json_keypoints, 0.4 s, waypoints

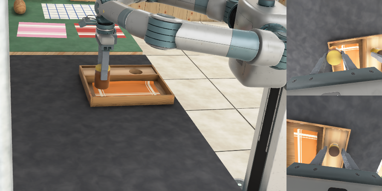R 633 -249 71, 0 0 -100, 13 -99 0, 62. L 652 -5 126, 0 0 -100, 13 -99 0, 57. Base. Camera 776 1688 835, -15 -89 -42, -99 13 9
{"right": {"points": [632.9, -249.1, 191.4, 627.9, -208.7, 71.3, 638.6, -289.8, 71.4]}, "left": {"points": [652.1, -5.5, 246.4, 656.9, -43.5, 126.3, 647.0, 32.9, 126.4]}, "base": [0.0, 0.0, 0.000]}

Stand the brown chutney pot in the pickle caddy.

{"right": {"points": [634.0, -291.2, 248.7, 630.8, -249.1, 128.6, 638.1, -333.6, 128.7]}, "left": {"points": [613.3, -63.5, 248.0, 617.5, -96.6, 128.0, 609.0, -30.1, 128.1]}, "base": [-0.2, -0.1, -0.001]}
